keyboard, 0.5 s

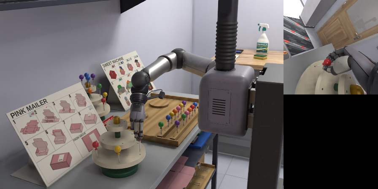R -25 515 1062, -4 100 2, -15 1 -99, 18, tips 13 24 104, 20 55 105, 5 54 105, -9 36 47. Base. Camera 676, -1 32 95, 100 3 0

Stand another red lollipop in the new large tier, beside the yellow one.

> a1 f6 x15
